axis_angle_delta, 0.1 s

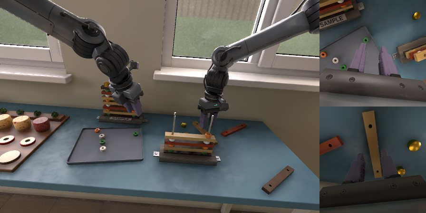R 433 -98 48, 0 0 -100, -40 92 0, 36. L 340 202 144, 38 -22 -90, -49 -87 0, 30. Base. Camera -188 110 429, 89 0 -45, 4 -100 6

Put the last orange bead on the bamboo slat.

right position: 0.7 0.6 -1.7; rotation: 0.00 0.00 -1.00 2.0
left position: 1.1 4.5 -2.4; rotation: 0.00 0.00 1.00 6.5
base: 0.0 0.0 0.0
